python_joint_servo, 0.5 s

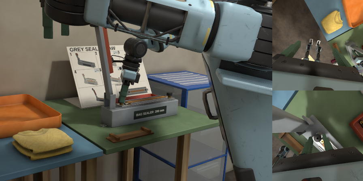R joints -28 102 23 122 77 -54 30, 392 -409 100, 21 6 -98, 23 -97 -1, 33. L joints 118 9 -71 76 -85 112 -110, 495 20 379, 0 0 -100, 0 -100 0, 110. Torso joints 465. Base. Camera 177 868 441, 12 -97 -23, -99 -13 4
right.servo_j([-0.487, 1.772, 0.395, 2.125, 1.349, -0.935, 0.517])
right.gripper.move(0.033)
left.servo_j([2.068, 0.156, -1.239, 1.328, -1.488, 1.956, -1.926])
left.gripper.move(0.110)
torso.move(0.465)
base.move(0.000, 0.000, 0.000)

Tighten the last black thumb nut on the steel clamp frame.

right.servo_j([-0.492, 1.807, 0.389, 1.990, 1.686, -0.909, -0.630])
left.servo_j([2.070, 0.156, -1.238, 1.328, -1.488, 1.957, -1.926])
